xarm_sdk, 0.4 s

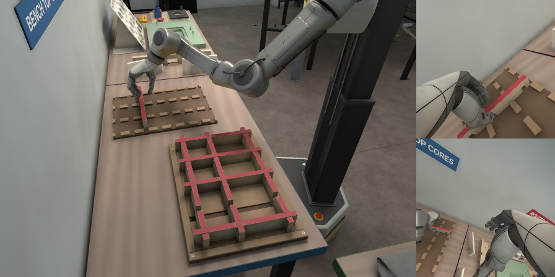R 598 -112 1356, 0 0 -100, 100 0 0, 104, tips 9 -10 133, 25 112 135, 7 113 135, -11 113 131. L 746 143 943, -1 -1 -100, -99 -16 1, 26, tips 15 -30 134, 25 -72 135, 7 -72 135, -12 -73 131. Base. Camera 428 1145 1526, 5 -78 -63, -100 -6 -1
right.set_servo_cartesian([597.6, -112.0, 1355.6, -179.9, 0.1, 90.0])
right.set_gripper_position(850)
right.move_thumb(8.8, -10.0, 133.1)
right.move_index(24.9, 112.2, 134.9)
right.move_middle(6.5, 112.7, 135.3)
right.move_ring(-11.4, 113.1, 131.3)
left.set_servo_cartesian([746.1, 143.0, 943.0, 179.4, -0.4, -80.6])
left.set_gripper_position(215)
left.move_thumb(15.1, -29.6, 134.0)
left.move_index(25.2, -72.2, 135.0)
left.move_middle(6.5, -71.9, 135.4)
left.move_ring(-11.7, -72.6, 131.5)
base.move(0.0, 0.0, 0.0)

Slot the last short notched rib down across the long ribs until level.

right.set_servo_cartesian([596.8, -112.0, 1356.0, -179.9, 0.0, 90.0])
left.set_servo_cartesian([769.8, 118.8, 925.5, 179.9, 0.2, -74.2])
left.move_thumb(14.6, -28.9, 133.8)
left.move_middle(6.5, -71.7, 135.4)
base.move(0.1, -0.1, 0.0)
